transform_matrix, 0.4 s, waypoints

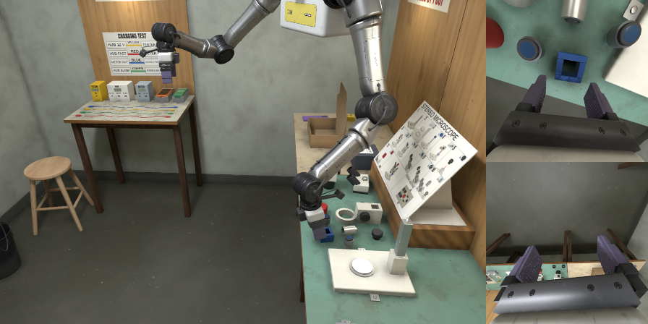R 541 -253 1204, 1 0 -100, -39 -92 -1, 94. L 265 442 828, -23 7 -97, 31 95 0, 66. Base. Camera 836 1172 1587, -34 -80 -49, -91 41 -3
right matrix: 0.923 -0.386 0.012 0.541 -0.386 -0.923 0.005 -0.253 0.009 -0.009 -1.000 1.204; gripper: 0.094
left matrix: -0.923 0.308 -0.232 0.265 0.299 0.951 0.073 0.442 0.243 -0.002 -0.970 0.828; gripper: 0.066
base: 0.000 0.000 0.000

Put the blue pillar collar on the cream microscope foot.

left matrix: -0.923 0.307 -0.231 0.261 0.298 0.952 0.073 0.442 0.242 -0.001 -0.970 0.802
